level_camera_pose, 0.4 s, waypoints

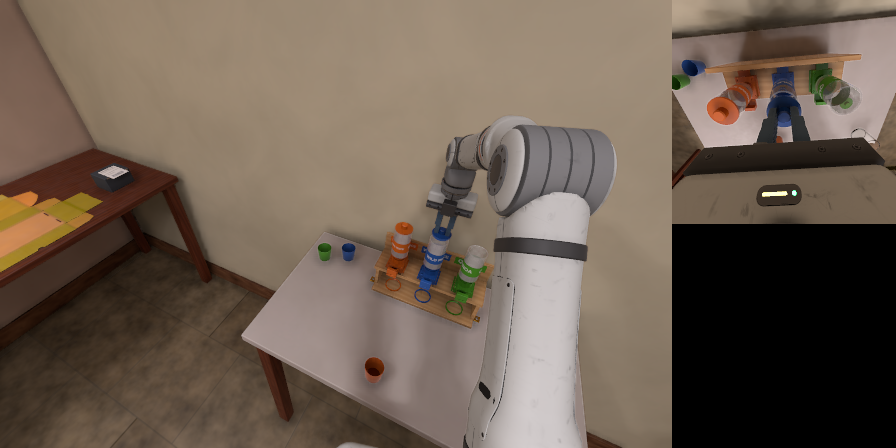R 290 547 619, 0 100 -1, 89 0 -45, 18. Base. Camera 856, 0 65 76, 100 0 0
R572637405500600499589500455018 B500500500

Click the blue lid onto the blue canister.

R572639405500600499589500455000
